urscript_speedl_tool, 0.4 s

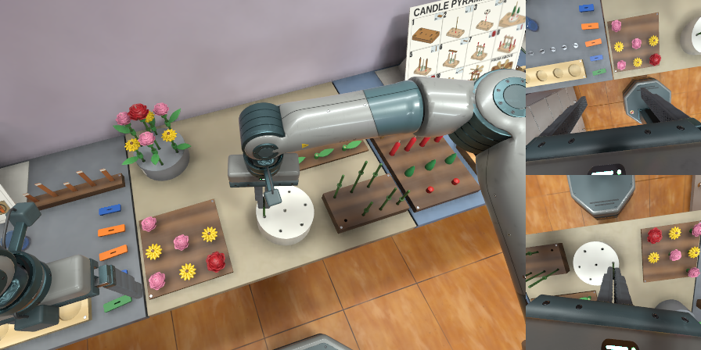R -13 643 285, -2 100 -1, -100 -2 -3, 5. L -295 548 61, 0 100 0, 96 0 29, 128. Base. Camera 793, -2 88 48, 100 2 0

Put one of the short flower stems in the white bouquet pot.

speedl(in_tool([0.000, 0.001, 0.024, 0.00, 0.00, 0.00]), a=5) # right
rq_move(255) # right
speedl(in_tool([0.000, 0.000, 0.000, 0.00, 0.00, 0.00]), a=5) # left
rq_move(0) # left
set_base([0.000, 0.000, 0.000])
